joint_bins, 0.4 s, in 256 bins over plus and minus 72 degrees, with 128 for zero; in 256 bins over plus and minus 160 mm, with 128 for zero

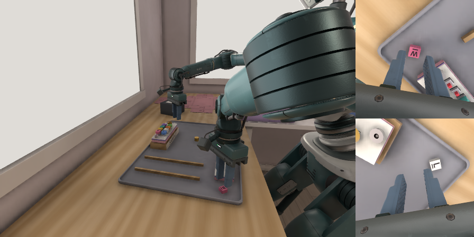R joints 83 55 -95 91 -94 79 -2, 492 -313 68, 0 0 -100, 61 -79 0, 28. L joints 95 43 -119 132 -105 68 -59, 303 151 48, 0 0 -100, 50 -86 0, 28. Torso joints 344. Base. Camera 376 629 390, 11 -94 -33, -99 -12 0

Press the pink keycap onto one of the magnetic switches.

124 127 128 114 129 124 110 64 128 128 128 128 128 128 128 64 128 128 128 128
